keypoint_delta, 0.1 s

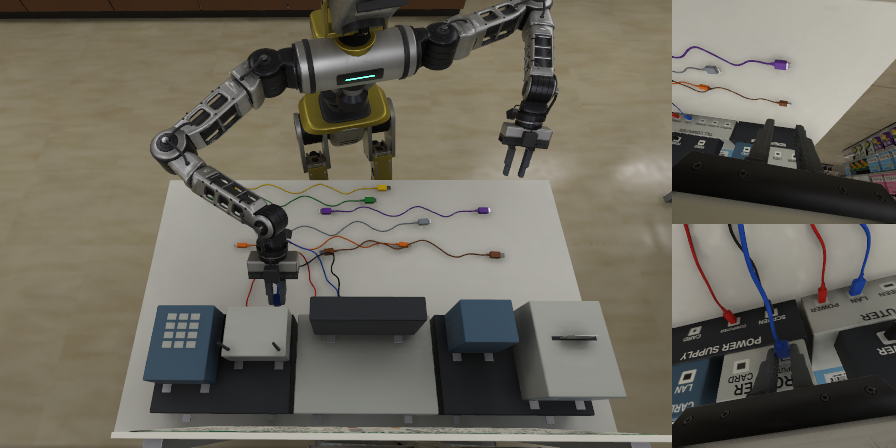R -150 925 257, -1 81 -58, 100 1 -1, 17. L 462 885 587, -9 80 -59, 99 0 -15, 28. Base. Camera 1864, -1 90 44, 100 1 0

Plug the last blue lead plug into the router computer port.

R500504494517493490483492491 L500501497500500501500500501 B500500500
